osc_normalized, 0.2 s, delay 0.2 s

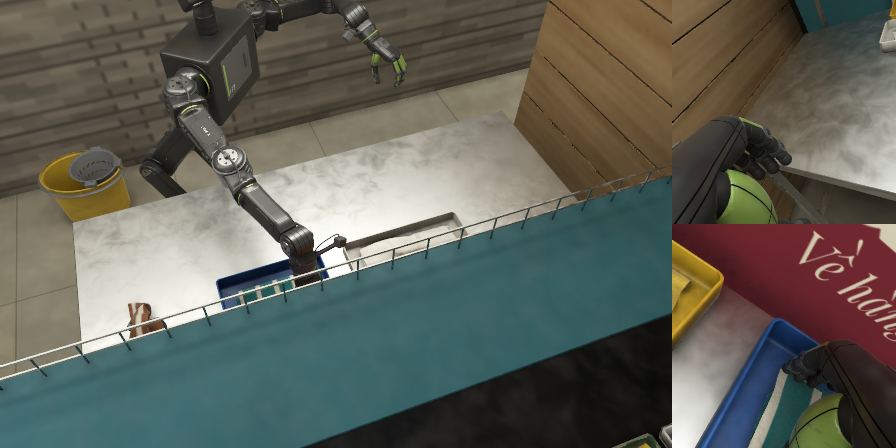R 618 -589 890, -6 18 -98, 63 -76 -17, 93, tips 15 -8 124, 21 101 126, 4 101 125, -13 102 121, -28 101 104. L 530 198 1030, 15 -18 -97, -98 9 -17, 52, tips 15 -14 125, 21 -80 126, 4 -80 126, -13 -81 121, -28 -83 110. Base. Camera 964 -1281 2164, -25 59 -77, 93 37 -2

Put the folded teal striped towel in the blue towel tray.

[-0.070, -0.018, 0.048, -0.030, -0.017, 0.009, -0.97, 0.000, 0.000, 0.000, 0.000, 0.000, 0.000, 0.000, -0.010, -0.003, 0.000, 0.000, 0.000, 0.000, 0.000, 0.000, 0.000, -0.002, 0.000, 0.000, 0.000, 0.000, -0.08, 0.000, 0.000, 0.000, 0.000, 0.000, 0.000, 0.000, 0.000, 0.000, 0.000, 0.000, 0.000, 0.000, 0.000, 0.000, 0.000, 0.000, 0.000]
